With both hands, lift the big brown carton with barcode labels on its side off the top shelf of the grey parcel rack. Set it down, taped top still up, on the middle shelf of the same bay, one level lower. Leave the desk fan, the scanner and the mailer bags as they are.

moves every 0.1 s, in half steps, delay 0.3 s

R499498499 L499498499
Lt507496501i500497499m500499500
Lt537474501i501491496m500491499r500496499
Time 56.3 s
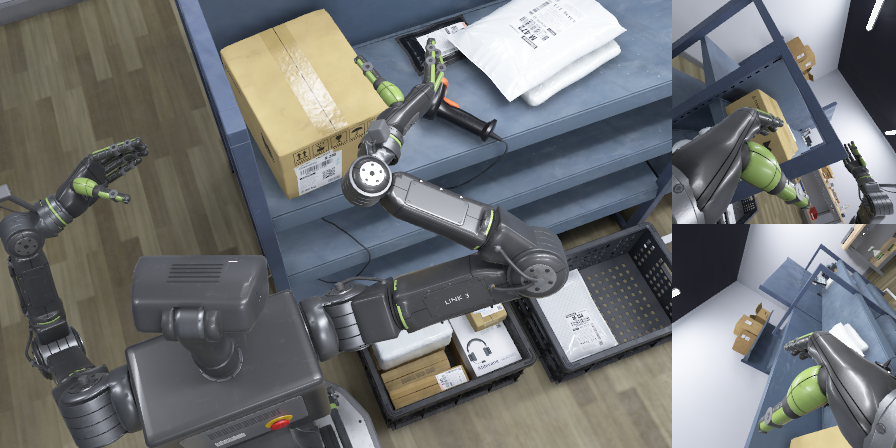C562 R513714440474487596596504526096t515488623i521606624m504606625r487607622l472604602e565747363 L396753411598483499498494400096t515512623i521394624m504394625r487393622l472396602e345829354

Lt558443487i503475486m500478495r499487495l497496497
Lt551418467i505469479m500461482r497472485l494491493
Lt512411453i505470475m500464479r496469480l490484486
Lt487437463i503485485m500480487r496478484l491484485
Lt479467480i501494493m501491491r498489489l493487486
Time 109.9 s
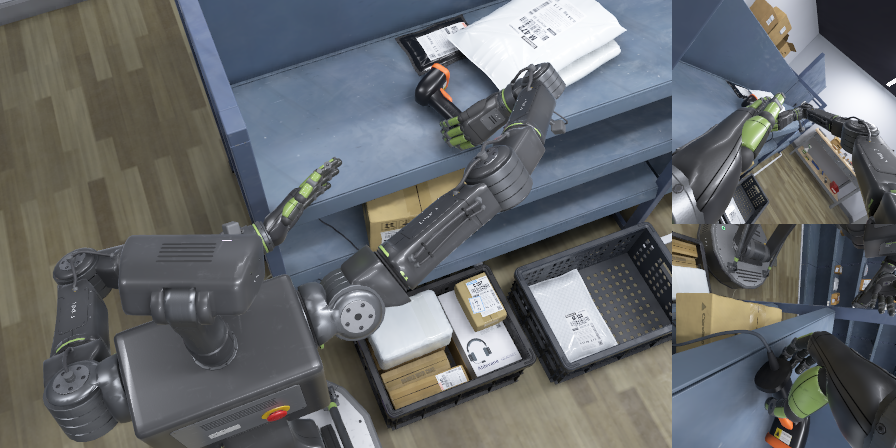C562 R554811470465575556433522429063t516506624i523584625m503585625r488582622l471585610e554745399 L487772399599502486486511402029t556396574i527356597m504347602r482355597l460377585e364797380

hold
hold
R499480493t500493500i500509500m501508500r500508500l500507498
R499462490i500510500
R499450484500502500500i500505500
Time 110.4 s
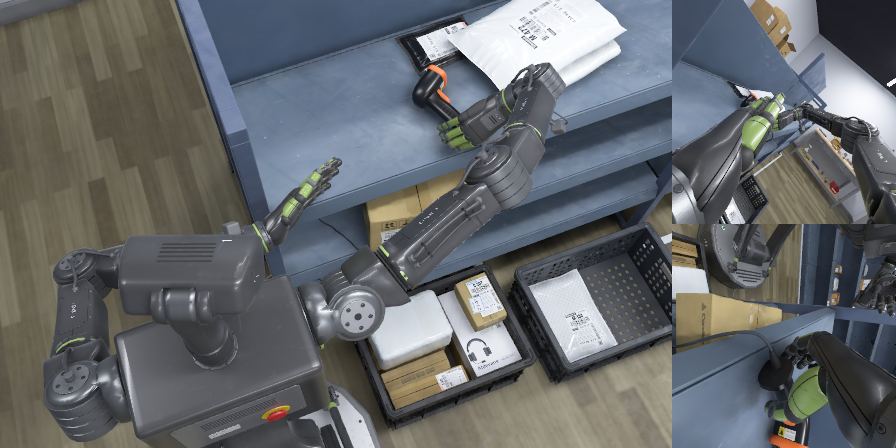C562 R554811470465575556433522429064t515508624i520587625m503586625r488586622l472588609e554745399 L487772399599502486486511402029t556396574i527356597m504347602r482355597l460377585e364797380

R499442479500504500500m500502500
R500438467500506500500e513460461
R502434458500508500500e513452450
R501440448500512500500e515452437
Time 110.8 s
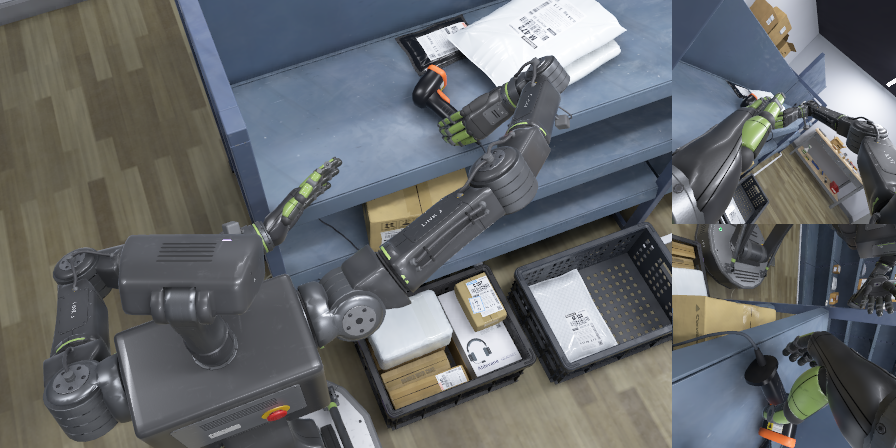C562 R554801468466575557432522430078t515501624i520594625m504593625r488594622l472594607e556741394 L487772399599502486486511402029t556396574i527356597m504347602r482355597l460377585e364797380

R501450442500514500500
R502454435500516500500
R503458424500518500500
R503466412497522500500
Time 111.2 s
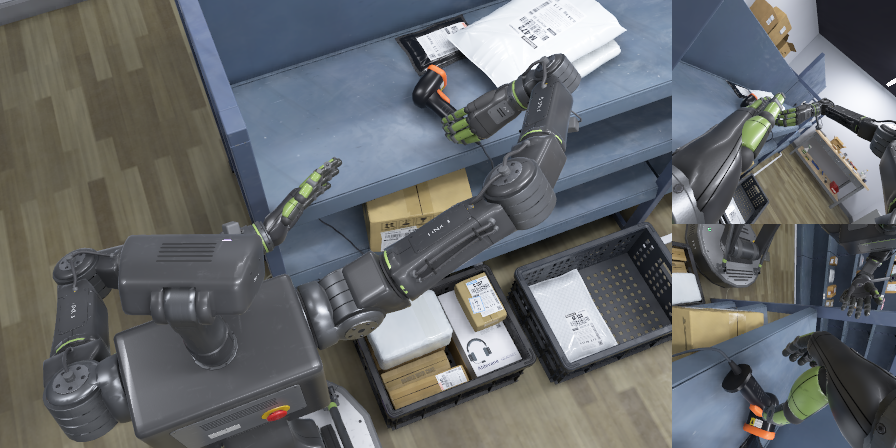C562 R555790460470575559428523435078t515501624i520594625m504594625r488594622l472594607e558732384 L487772399599502486486511402029t556396574i527356597m504347602r482355597l460377585e364797380

R503476415499522501500
R503484424500518500500e482462427
R502492438500514500500
R500494453499512501500
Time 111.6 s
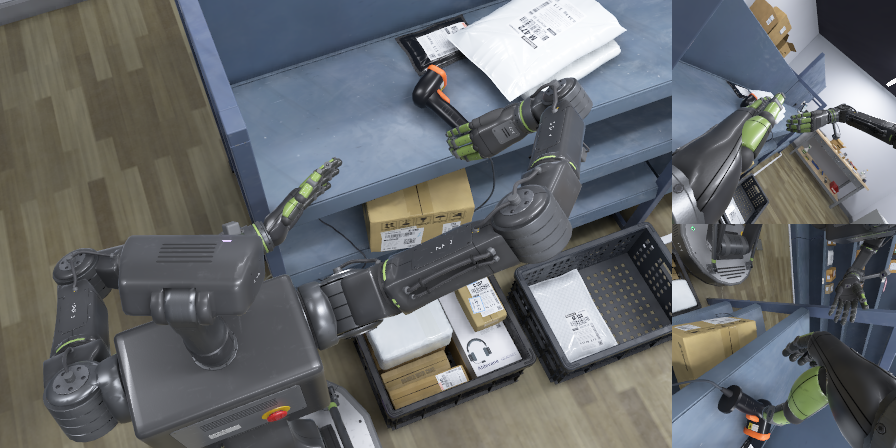C562 R556782443480575563418522447078t515501624i520594625m504594625r488594622l472594607e558719365 L487772399599502486486511402029t556396574i527356597m504347602r482355597l460377585e364797380

R499496476
R499498493499502499500
hold
hold
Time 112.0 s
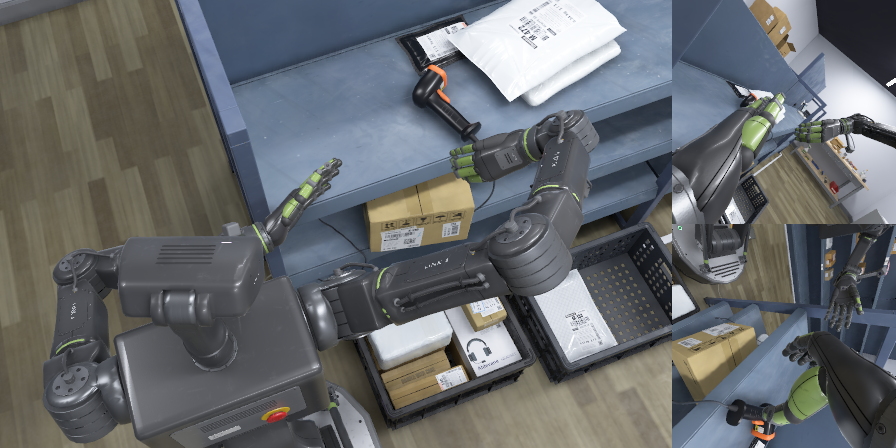C562 R557781431486575565413522456078t515501624i520594625m504594625r488594622l472594607e554712350 L487772399599502486486511402029t556396574i527356597m504347602r482355597l460377585e365797381

hold
hold
R497498500
hold
R499498501
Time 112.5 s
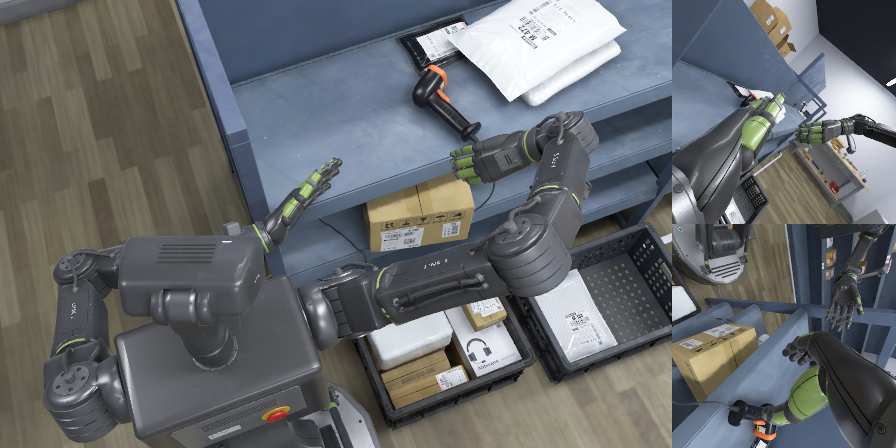C562 R557781431487575564413522456078t515501624i520594625m504594625r488594622l472594607e553712350 L487772399599502486486511402029t556396574i527356597m504347602r482355597l460377585e365797381

hold
hold
R497502497
R499522496
R499546493501500501500
